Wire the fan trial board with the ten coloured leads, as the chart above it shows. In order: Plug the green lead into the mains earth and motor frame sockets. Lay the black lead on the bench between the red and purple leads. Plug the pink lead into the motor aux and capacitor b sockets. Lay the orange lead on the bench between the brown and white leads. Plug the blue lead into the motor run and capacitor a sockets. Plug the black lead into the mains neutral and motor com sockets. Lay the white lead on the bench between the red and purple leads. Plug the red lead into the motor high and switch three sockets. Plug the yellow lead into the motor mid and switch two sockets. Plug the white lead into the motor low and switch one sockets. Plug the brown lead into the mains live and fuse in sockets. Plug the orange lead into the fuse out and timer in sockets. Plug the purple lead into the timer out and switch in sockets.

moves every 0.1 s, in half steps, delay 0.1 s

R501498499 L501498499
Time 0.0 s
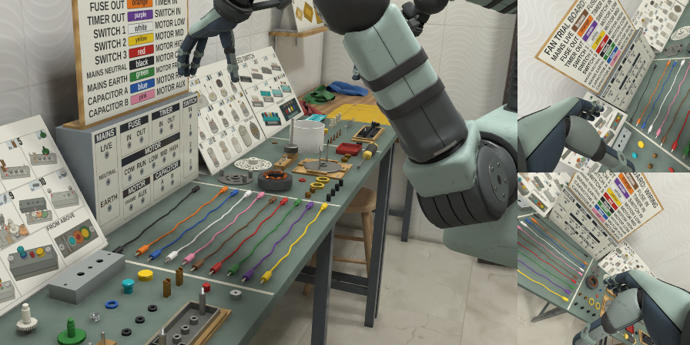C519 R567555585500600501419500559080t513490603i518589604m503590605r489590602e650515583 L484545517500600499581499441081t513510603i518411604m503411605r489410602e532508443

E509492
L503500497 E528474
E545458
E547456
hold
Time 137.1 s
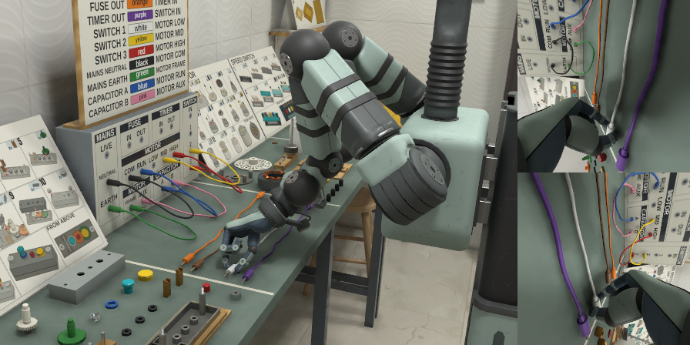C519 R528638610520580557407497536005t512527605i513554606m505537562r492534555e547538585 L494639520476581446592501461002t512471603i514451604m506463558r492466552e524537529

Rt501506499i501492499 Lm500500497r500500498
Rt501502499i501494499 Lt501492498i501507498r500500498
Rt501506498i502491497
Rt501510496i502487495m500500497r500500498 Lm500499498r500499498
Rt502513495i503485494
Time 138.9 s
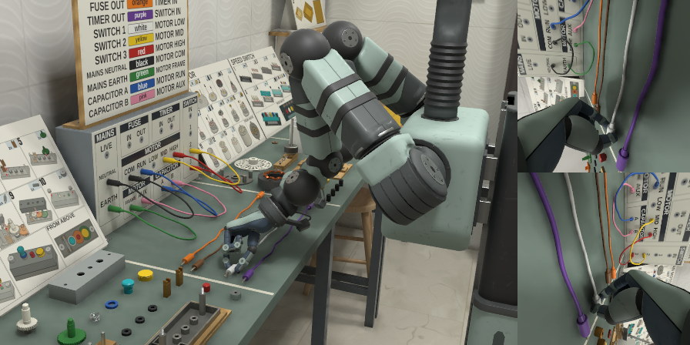C519 R528638610519580557407497536001t512531604i513550606m506538553r492535548e547538585 L494639520476581446592501460002t512471604i514451604m506462553r491464547e524537529

R491454504500496500500t501510497i502488496 L491454505500504500500t502493498i501506498e505462453
R478424511498488501500t501506498i502491497 L482426515503510501500t501497499i500503499e512440420
R467404515499480503500t501505499i501492498m500499502r500500501 L471408524504518500500t501498499i500502499m500500501r501500501e518436397
R457400521498470505500 L460406535505528502500m500501502r501501502e513446384
R446406525496462506500t501507498i501493498m500499503r500500502 L451414545507536502500t501497499
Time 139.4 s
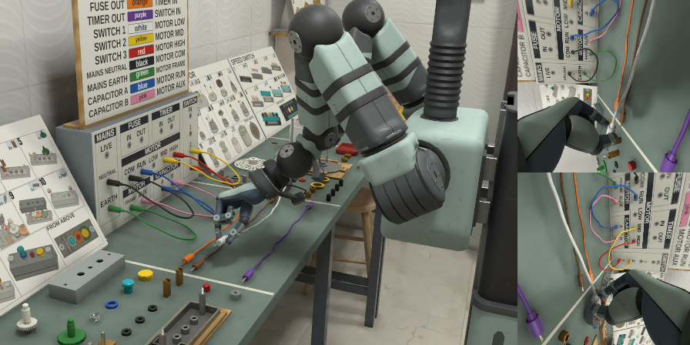C519 R522621613513581558403497526002t512529605i513550606m506537553r492535548e559526594 L488623525470582450587502451003t512472604i513450604m506462553r491464547e527526513

R441418531496456506500i501493498 L450428554507542502500m499501502r500501502
R444428532496452506500t501509497i501492497 L455436560507546502500t501495499i501504499
R452440531497450508500t501510497i502490497m500501499r500500499 L467446569507546502500t501494499i501505499
R460452530497450508500t501511496i502489496 L477456573508546503500t501493498i501507498m500499499r500499499
R469466529497452508500t501512496i502488496m500501498r500501498 L489470577508546503500t500495499i500506499
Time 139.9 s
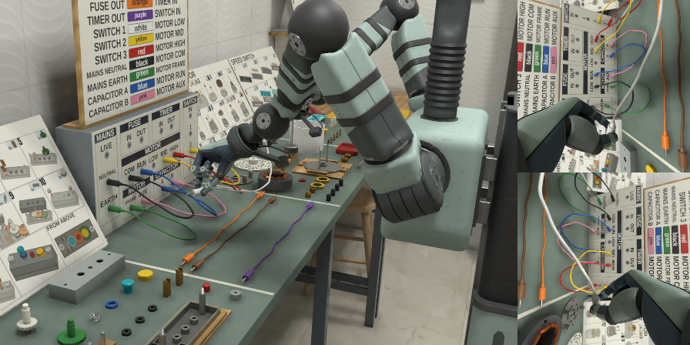C519 R506601621485583554402492484001t512530605i513550606m506537555r492535549e585523625 L476606542454584471562507422002t513471604i514450605m505463556r492465549e526522486

R473476530495450508500t501513496i501487496 L497478581509548501500t501494498i501507498m500499498r500499498
R475484529494450507500 L499486586509548501500t500493498i501508498
R475490529496450506500m500500499 L499492586509546501500t501491497i502509497
R467494530497452508500 L493500586509546501500m500500499
R457498534497450508500 L482504586510546503500t501490497i501510497
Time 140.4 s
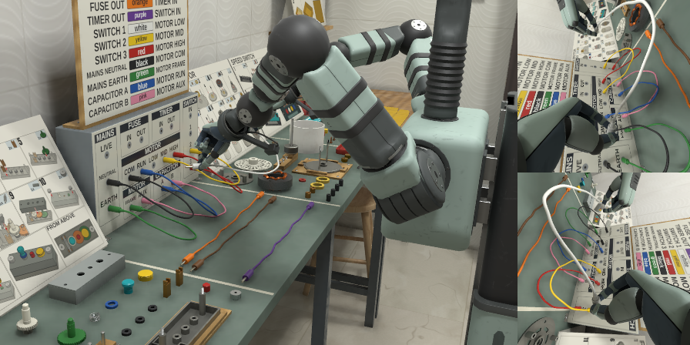C519 R498596629459584536419485443001t512530605i513550606m506538553r492536547e600541648 L475601566447585499523514404002t512471604i514451605m505462553r492464547e519528481

R445504541497452508500 L465514587510546503500e441560525
R434508545497452508500 L452524587509546501500
R423516545497456508500 L439534581509544501500
R420522544496460506500 L434540573507540502500
R432526535498466505500 L443542557505532502500
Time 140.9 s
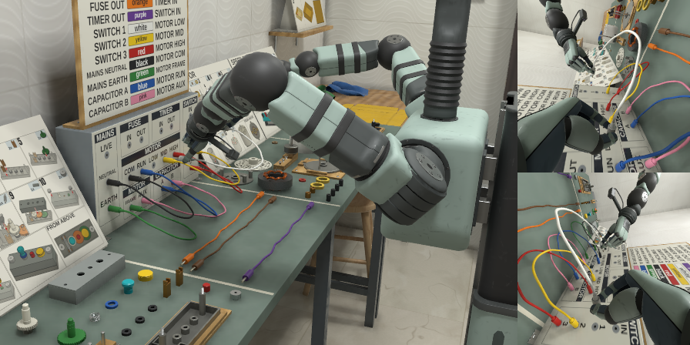C519 R480599640443582512451478415001t512530605i513550606m506538553r492536547e590551653 L463607590452583527483522404002t512471604i513451605m505462553r492464547e505543490

R450526526500474504500 L458536540504524500500
R472520515499484503500 L474528521504516500500
R485514506499492503500 L486520508503510501500
R496506500t502510497i502488496 L496510500503504501500t501492498i501508497
Rt501507498i501492497 Lt501496499i501505498
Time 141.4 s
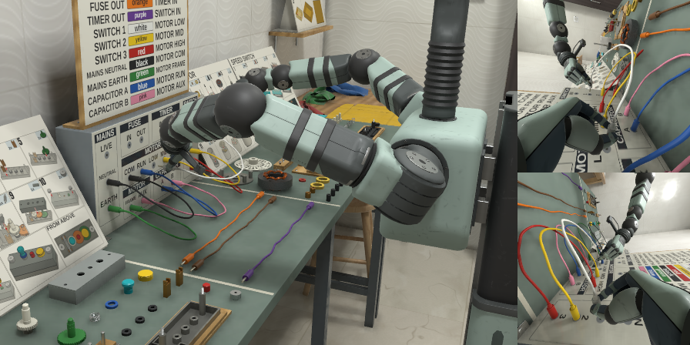C519 R469605645440580500468476408001t512530605i513550606m506538553r492536547e573560651 L453615599457582538467524409002t512471604i513451605m505462553r492464547e498557500

R501498497t501506498i501493498m500499501r500499501 Lt501497499i501504498m500500502r500500501
R501498497500500500500m500499502 L501498497t501496499r500501502
Rr500499502 Li500504499m500500503
Rm500500502
hold
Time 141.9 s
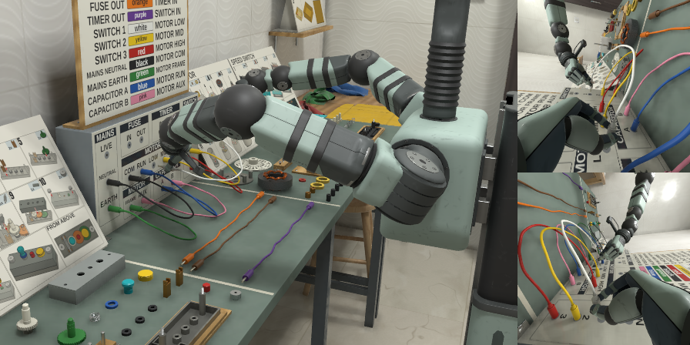C519 R469605645440580500468476408001t512530605i513550606m506537555r492535549e572561651 L453615599457582538467525409003t512472604i513451605m505463555r492465549e498558500

R502498495
R502496495
hold
hold
hold
R499498496 L495496498499502498500
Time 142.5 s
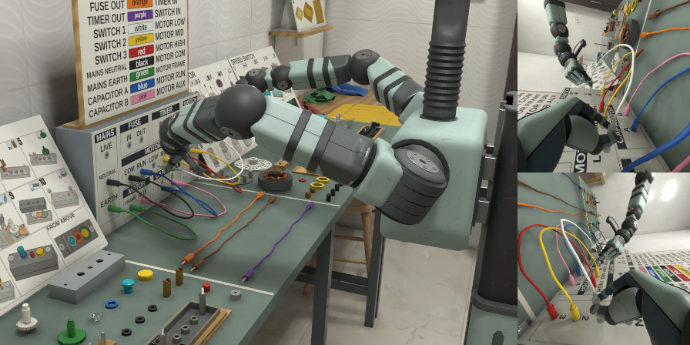C519 R469605645440580500468476408001t512530605i513550606m506537556r492535549e573560651 L453615599457582538467525409003t512472604i513451605m505462556r492465549e498558500

R492496497499502498500 L489496500499506498500
R490498497 L487496501
R491498499500502500500 L490498502
R494498500 L494498500
R496498500 L496498500
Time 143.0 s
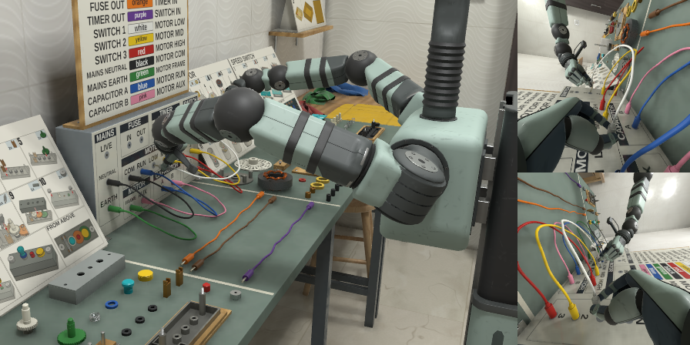C519 R467605645441581500467476409001t512530605i513550606m506537556r492535549e571561650 L451615600459582539465525410003t512472604i513451605m505462556r492465549e498560502

L497498499
hold
R501498497
hold
hold
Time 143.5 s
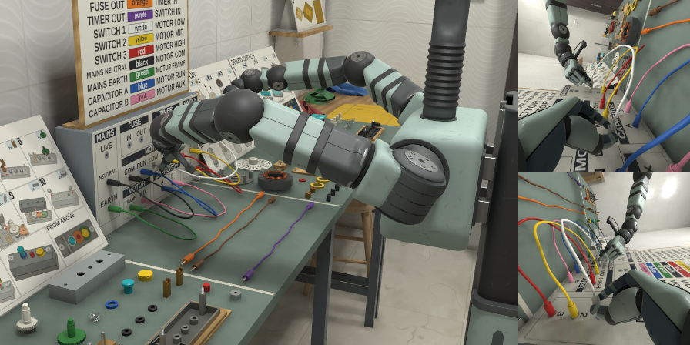C519 R466605645441580501466476409001t512530605i513550606m506537556r492535549e570561650 L450615600459582539465525410003t512472604i513451605m505462556r492465549e498560503

hold
hold
R500496500499498496500t501508498i501491497 L499498498500496500500t500494498i501506498r500500501
R498494501498498494500t502511497i502489496m500500499r500500499 L497498499t500492498i502509497m500500499r500500499
R496496500i502488496m500500498 L496498500500496500500m500500498r500499499
R496498500i502489496r500501498 L495500498t500491498r500499498
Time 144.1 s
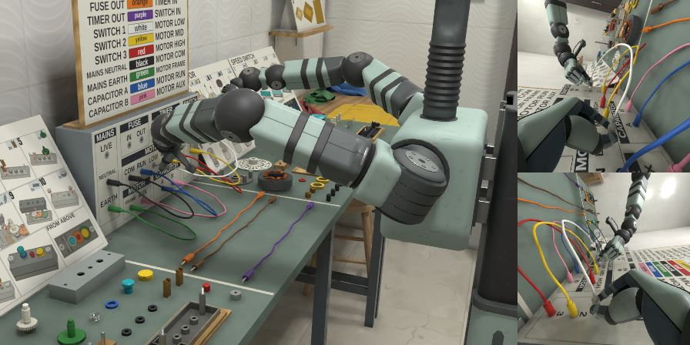C519 R466604646442582499467476409001t512530605i513550606m506537555r492535549e568562649 L449615601458582538466525409002t512472604i514451605m505462556r492465550e498560503

R496498500t501512496 L495500498t500489496i501510496m500500498
R494500500t501513496i502488496m500501499 L494500500t500487495i501512495
R494500500t501515495i502486495 L492500501t501485494i502514494r500500499
R494500502t501517494i503484494 L492500501t501483494i503516494
R492500501t501519493i503482493 L491500499t501481493i503517492
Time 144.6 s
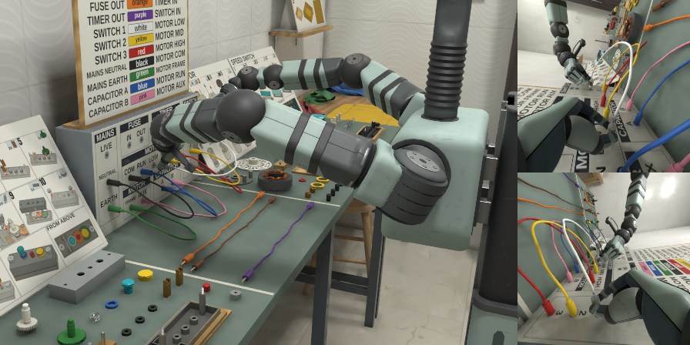C519 R465604646443582499467476409001t514530605i513549606m506538553r492536547e566563648 L449615601458582538467525409002t513471604i514452604m505462553r492464547e498561504

Rt501520491i503480491 L491502499t501480492i502518491
Rt501522490i502478489
hold
Rt501521491i504478490
L497498497
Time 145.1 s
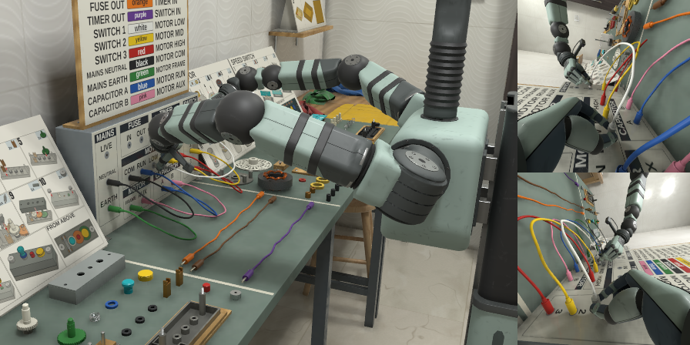C519 R464604646443582499467476409000t513531604i513549606m506538553r492536547e565563648 L448615601458582538467525409001t512471604i513452604m505462553r492464547e498561505

hold
Rt502529485i506471484 L494498496t503473487i505525487
R499500503t503531484i507469483 L490498495t504471486i506527485
L485498495
L481498496
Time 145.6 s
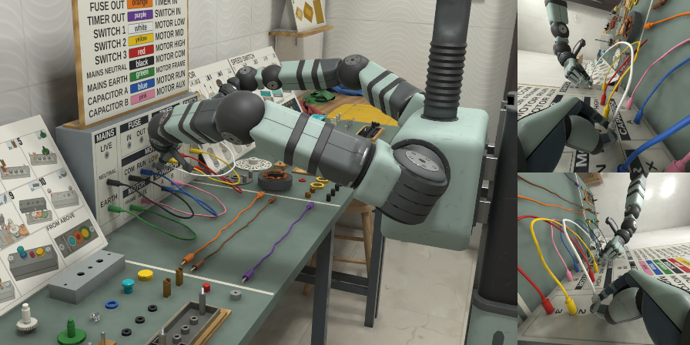C519 R464605646443582499467476409000t513531604i513549606m506538553r492536547e565564648 L448615601458583538467525409000t513470604i514452604m505462553r492464547e498562505

L478500498
R498500501 L476500499
L475500497
L475500497t500472485
L477500496
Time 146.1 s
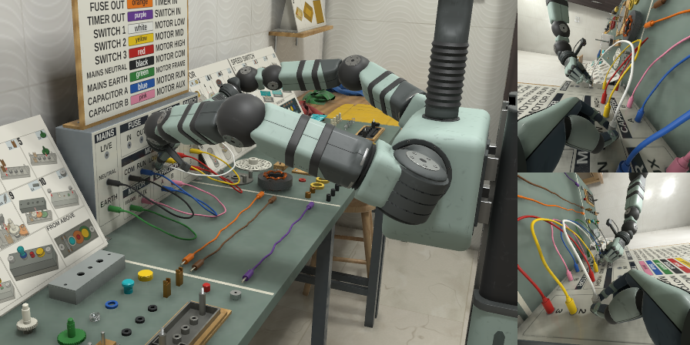C519 R464604646443582499467476409000t513531604i513550606m506538553r492536547e565564647 L446614602459583538466525409000t516470604i514452604m505462553r492464547e497563507

R496498501 Lt501472485
R493498505 L485500495
R490500506 L490500495
R486500508 L494500496
R482500509t502530484i507468482 L497502499
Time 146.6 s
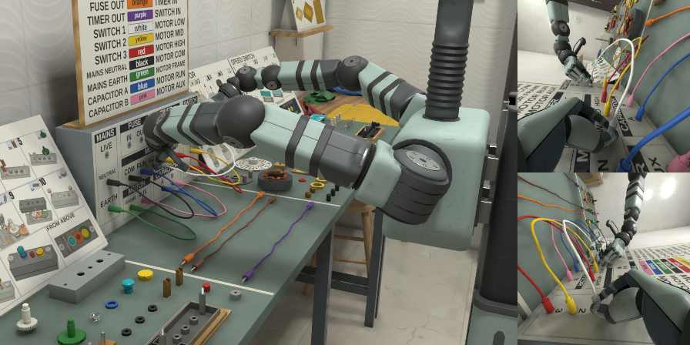C519 R464604646443582498467476409000t514532604i513550606m506538553r492536547e564565647 L446614602458583538466525409000t516470604i514451605m505462553r492464547e497564508

R483498511
R481500512 L497500499
R485500510
Rt501530484
hold
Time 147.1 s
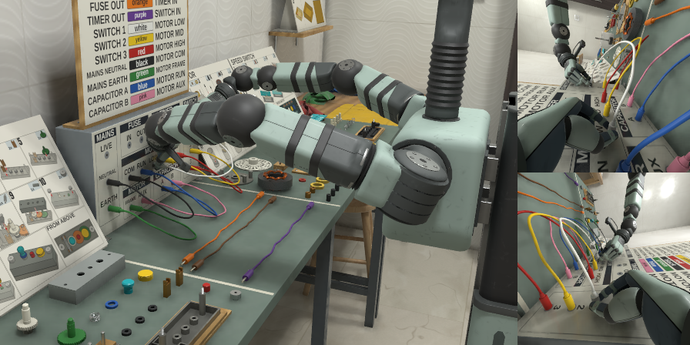C519 R461604647443582498468476409000t516532604i513550606m506538553r492536547e561567645 L446615602458582538467525409000t515470604i513451605m505462553r492464547e498563507

hold
R500500504t500526487i505472485 Lt502476489i505524487
R509500501t499511496i502487496 L497500499t500489496i502511496
R509500501t500499500i500499500 Lt500501500i500499500
R506496500i500500499 L500496496
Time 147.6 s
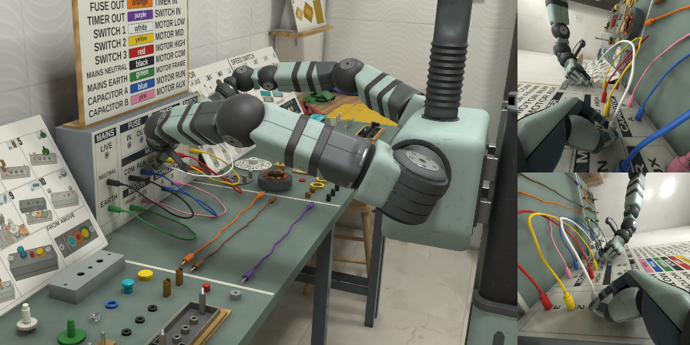C519 R462604647443582499467476409000t516532604i514551606m506538553r492536547e562565646 L446615602458582538467525409001t516470604i513451605m505462553r492464547e498563507

R515480494502502499500t501499500i500500499 L509478490500498500500
R527460487502506499500t501499500 L522454481500494500500t499500500i500500499
R544444474501516497500t501498500i500501500 L539424461497484499500t499503500i499498500m500500501r500500501e518434452
R556442461503528497500t498493500i499504500m500500502r500499503e575438512 L549410443496474500500t498506500i499495500m500500502r500501504
R561454453505540496500t497493500m500498504r500499504e583442509 L551420427493464498500m500501506r500502505
